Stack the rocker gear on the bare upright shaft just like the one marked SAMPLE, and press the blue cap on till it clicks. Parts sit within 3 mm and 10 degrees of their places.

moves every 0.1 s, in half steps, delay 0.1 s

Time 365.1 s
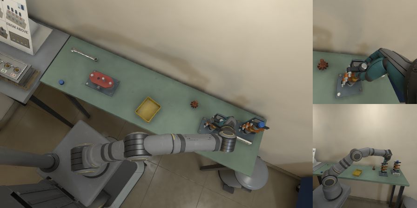C571 R590730307484595528586500550017t513519604i512558606m505538553e498680273

Rt500498500i500503500m500500505
Rm500500505
R500498500m500500505
R502486497m500499504
R505474493m500500502
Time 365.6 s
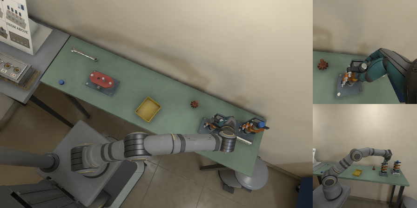C571 R590730307484595528586500550022t513516604i512563606m505537560e498680273

R505476493m500500501e503504507
Rm500500501e502506518
Re499506529
Re500506532
Re500508532
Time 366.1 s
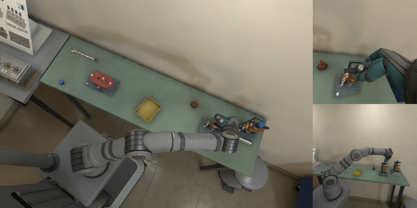C571 R590727306484595528586500550021t513516604i512563606m505537562e498681275

Re501510530
R505490489t500499500i500501500
R514472473
R512464467
R495464477502502501500
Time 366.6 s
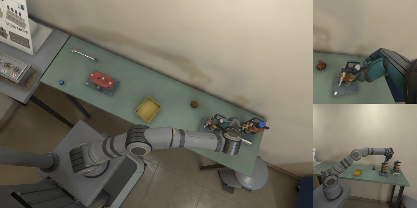C571 R592724303484595528586500550022t512515604i513564606m505537562e499684279

R463468503502504501500
R433470528502504501500
R409474548502504501500
R396478559503506502500
R390484564503506502500
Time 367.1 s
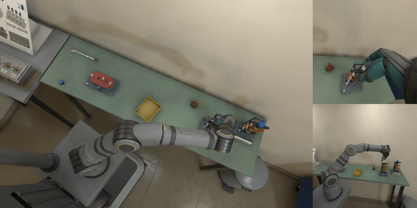C571 R580717307484594530588499548023t512515604i513564606m505537562e490673281

R388488567502506504500
R390492568502506504500
R391494570502508504500
R391498570503508502500
R391500570502508501500
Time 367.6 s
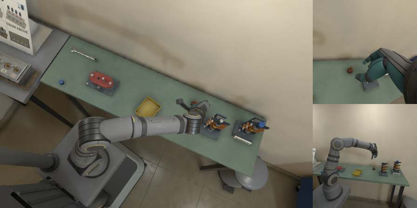C571 R555715322485593533591500542023t512515604i513564606m505537562e467659279

R391504570502508501500
R391506570500508503500
R391510570502508504500
R391512570503508502500
R389514566503508502500
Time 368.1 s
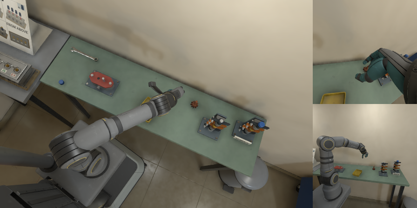C571 R531716338486592536593500536023t512515604i513564606m505537562e452654268

R389518563503506502500
R388520557
R386524553503504502500
R383526549
R384528545
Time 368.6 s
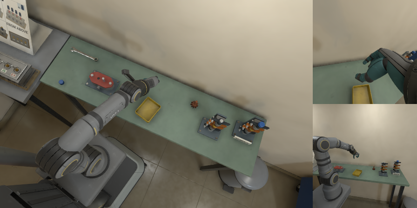C571 R505721351487591538595500533023t512515604i513564606m505537562e445654262

R382530541502498501500
R381532535503496502500
R379534532
R380536527502494504500e490500500
R379536522502492504500e496500502
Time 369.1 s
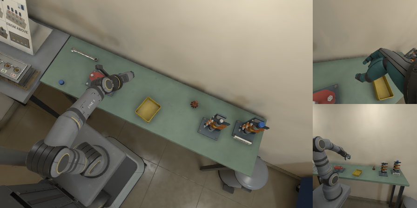C571 R478728359486591540594499534023t512515604i513564606m505537562e439655262

R380536517503488502500
R380538513503488502500
R380540510503488502500
R379540507502486504500
R379540504500484503500
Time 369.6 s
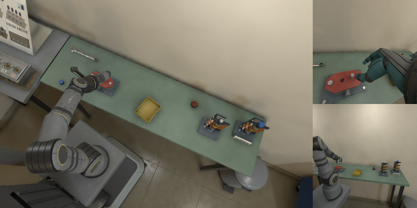C571 R451736363482590540591499542023t512515604i513564606m505537562e437655263

R380542503500484503500
R381542501502484501500
R381544501503484502500
R381544498503482502500
R384548498502482504500
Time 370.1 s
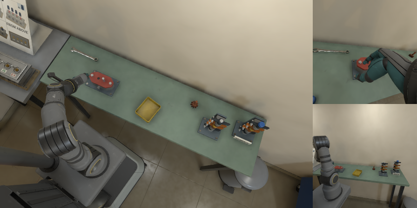C571 R424746363477589539585499552023t512515604i513564606m505537562e443655275

R384550498502482504500
R398552498500484503500
R417552499502486501500
R447540502
hold
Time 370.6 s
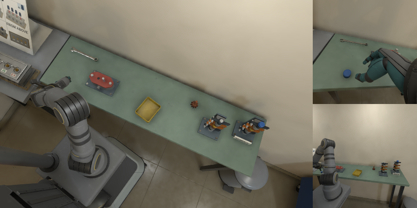C571 R400757363471589536578500562023t512515604i513564606m505537562e447663299

hold
hold
R503498500
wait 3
R504498498
hold
hold
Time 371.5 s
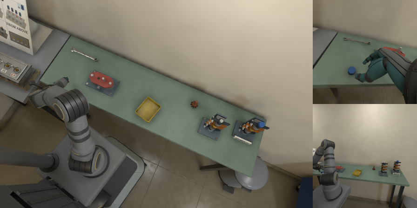C571 R398758363471588536578500563023t512515604i513564606m505537562e446666303

hold
R495508511
R485520521
R479534529
R479540526t500503500i500495500
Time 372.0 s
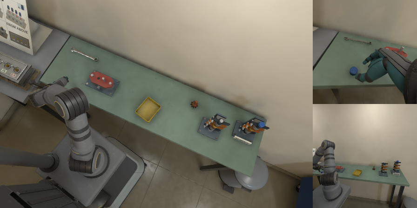C571 R396761365471588536578500563023t512515604i513564606m505537562e445667305

R487538518t500505500i500493500
R494530508t500505500i500493499
R500516503t500505500i500492499
Rt500504500i500494500
Rt500504500i500498500
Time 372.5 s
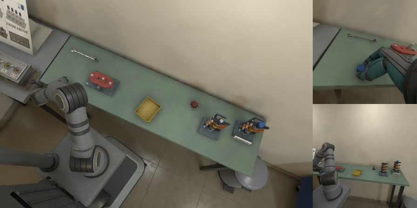C571 R394767368471588537578500563013t513520605i513555605m505537562e442674313

Rt500503499i501497499
Rt500507498i501493497m500500498
Rt501510497i502489496m500500497
hold
Rt501511498i501491498m500500497
hold
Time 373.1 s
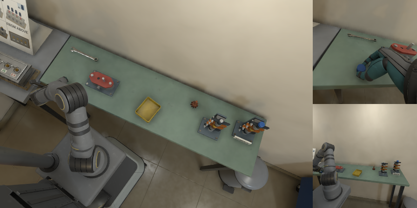C571 R394768368471588536578500563011t513521604i513554605m505537560e442674313

Rm500500497
hold
hold
Ri502489497m500500498
hold
hold
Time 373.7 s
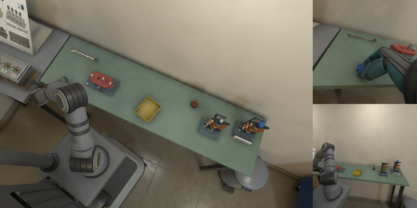C571 R394768368471588536578500563011t513522604i513554605m505537556e442674313

R504478501m500500498
R513456502
R538434505500498500500
R568426512
R595426519500498500500
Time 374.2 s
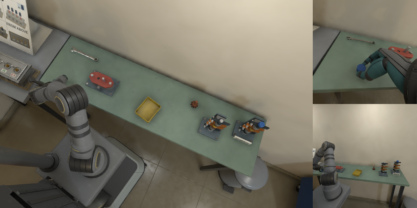C571 R396762368471588536578500563011t513522604i513554605m506537553e444669308

R611432523500498500500
R621440523
R623444521500498500500
R625446518
R627450512500500500500
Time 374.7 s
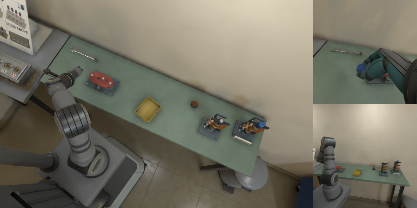C571 R419747373470588536576500564011t513522604i513554605m506537553e450658287

R630452507500502500500
R629456502
R630458494500504500500
R630458487501504498500
R630460477501506498500
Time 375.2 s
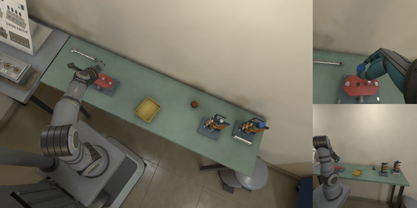C571 R448737374470588536577501564011t513522604i513554605m506537553e444654273

R628462469501508498500
R627468460500508500500
R627470453500510500500
R626474448500510500500
R625476442498512499500
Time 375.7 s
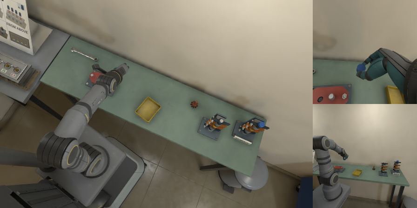C571 R476729368472588538581500559011t513522604i513554605m506537553e445654266

R623480438498512499500
R623480438498514499500
R621482437500514500500
R620484436500516500500
R619484433500516500500
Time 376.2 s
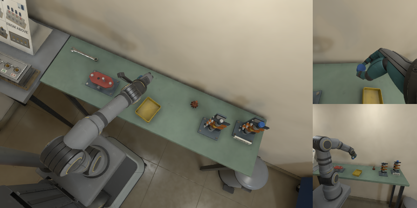C571 R503724354476588540586500551011t513522605i513554605m506537553e448654263

R618486432498516499500
R618486432498516499500
R617486433498516499500
R617486433500518500500
R617488433500518500500
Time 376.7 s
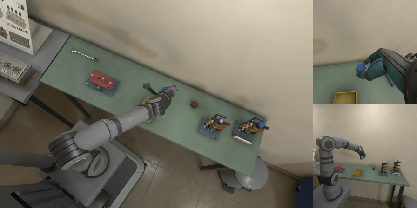C571 R529721339481588543591500540011t513522605i513554605m506537553e452654268

R618488432501518498500
R618490432500518497500
R617490433501518498500
R617492433500518500500
R618494435500518500500
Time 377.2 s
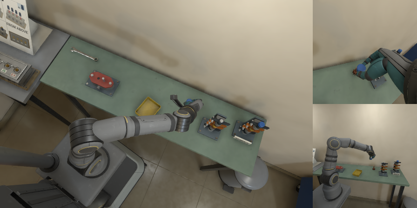C571 R555718324487588545596500528011t513522605i513554605m506537553e463657279

R618496435498518499500
R616502438500518497500
R610506443501518498500
R589516458501514498500
R563522474501510498500
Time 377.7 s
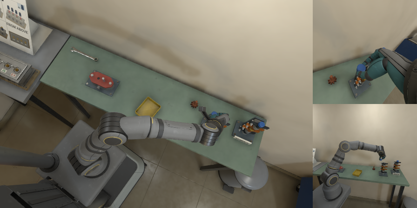C571 R581717310493588546599500515011t513522605i513554605m506537553e482668285

R534518490501506498500
hold
hold
hold
hold
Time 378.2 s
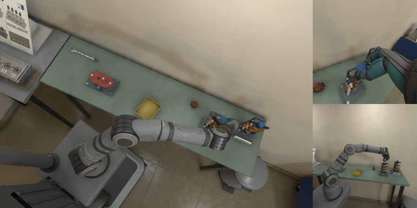C571 R590720307495588547599500510011t513522605i513554605m506537553e488673285

hold
R499500502
R497500500
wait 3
R502504501
R503510500
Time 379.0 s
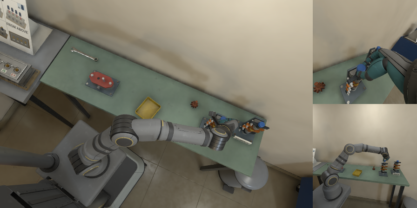C571 R589721307495588547599500510011t513522605i513554605m506537553e488673285

R501514498
R501514498t502510497i501490497m500501499
R500512500
R500512500
R500510500
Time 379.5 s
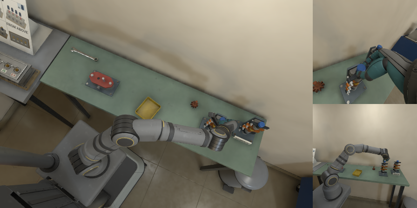C571 R590723307495588547599500510011t514522604i513554605m506538552e489673285

hold
hold
hold
Rt500507498i501493498
R500500500t500502500i500497500
Rt500499500i500501500
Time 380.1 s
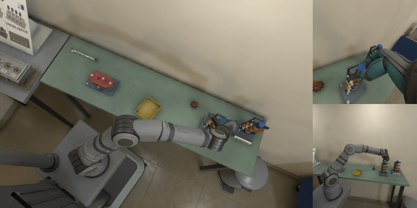C571 R590725307495588547599500510012t514522604i513554605m506538552e489673285

Rt500499500i500501500
Rt500498500i500502500
Rt500498500i500502500
Rt500495500i500506500m500500502
Rt499497500m500499505
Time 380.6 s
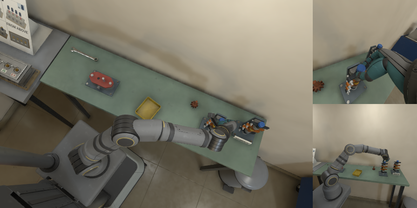C571 R590725306495588547599500510016t514519604i512557605m506538552e489673285

hold
Rm500500505
Rm500500505
R500492503m500500505
R499484504
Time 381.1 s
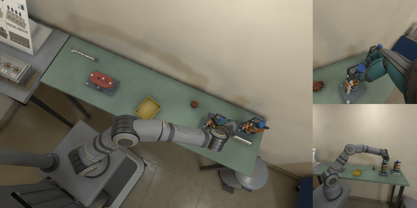C571 R590725306495588547599500510021t513516604i512562605m506537560e489673285

R502476504
R506472502
R514476500499500502500
R519486501
R525496503
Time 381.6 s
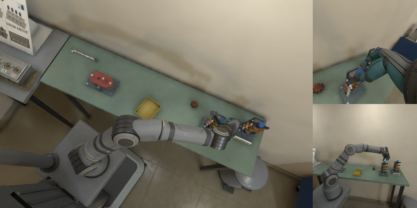C571 R591720307495588547599500510021t513516604i512562606m506537562e489674285

R528506503
R522510504
R512514501
R502514501
R499512502
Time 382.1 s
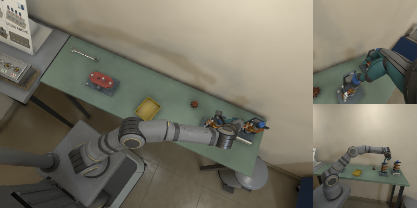C571 R595721307495588547599501510021t513516604i512562606m506537562e494678284

R499514502
R500516503
R500516503
R502516504t497498501
hold
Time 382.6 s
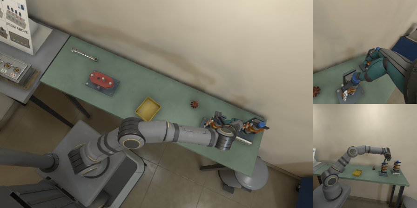C571 R595722307495588547599501510019t516518604i512562606m506537562e494678284

Rt495497501
hold
Rt494496501
Rt493496501
R501514506t493496500
R501506506t492496500
R501498506t492495500
R501490506t492495500
R499486502
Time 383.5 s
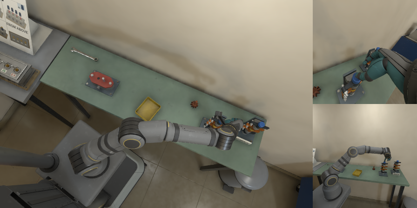C571 R595721307494588547599501510020t513517605i512562606m506537562e494679284

R488486499
R480490498t503501500
R472498497t505502500
R472508497e474478509
R480518498t503502500
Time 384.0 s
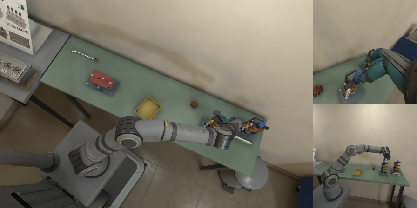C571 R592719307495588547599500510023t510514605i512562606m506537562e491675284

R487524501t501504500i500496500
R496524499t501506500i500494500
R497522500i500494500
R500516500t500505500i500494500
Rt500505500i500494500
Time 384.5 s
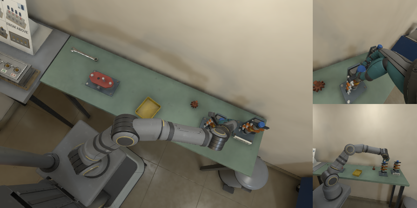C571 R589724307495588547599500510015t513520605i513558606m506537562e489674285

R500502500t500505500i500499500
Rt500503499i501495499
Rt500507498i501491497m500500498
Rt500510497i502487496m500500497
Rt501511497i502487496
Rm500500497
hold
Rm500500497
R500498500
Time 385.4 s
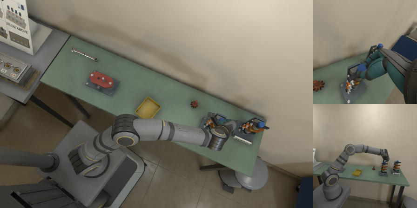C571 R590725307495588547599501510011t513523604i513555605m506537558e489674285

R500496500
R500494500m500500498
R500492500
hold
Rm500500498
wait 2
